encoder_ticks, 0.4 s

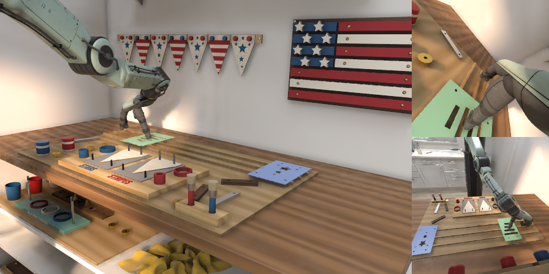R joints -38 50 31 45 -66 -94, 564 563 44, 13 20 -97, -43 89 13, 115, tips 19 -13 147, 31 125 149, 9 125 150, -13 48 79. Torso joints 656. Base. Camera 159 -825 380, 45 86 -24, 89 -45 2
1613,2622,2403,2561,1298,979,115,19,-13,147,31,125,149,9,125,150,-13,48,79,656,0,0,2048

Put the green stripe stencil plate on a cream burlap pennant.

1609,2565,2508,2547,1266,1018,115,19,-13,148,31,125,149,9,126,150,-13,48,79,656,0,0,2048
